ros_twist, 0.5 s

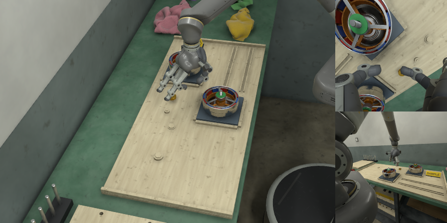R 569 316 108, 0 2 -100, 39 92 2, 44, tips 0 -35 158, 30 124 157, 0 32 161, -30 124 157. Camera -224 1376 1174, 49 -56 -67, -78 -62 -6

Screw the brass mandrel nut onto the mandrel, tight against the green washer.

twist: {linear: {x: 0.156, y: 0.037, z: -0.115}, angular: {x: -0.02, y: 0.00, z: -0.10}}
gripper: {position: 0.044}
thumb: {thumb_x: 0.000, thumb_y: 0.000, thumb_z: 0.000}
index: {index_x: 0.000, index_y: 0.000, index_z: 0.000}
middle: {middle_x: 0.000, middle_y: 0.000, middle_z: 0.000}
ring: {ring_x: 0.000, ring_y: 0.000, ring_z: 0.000}
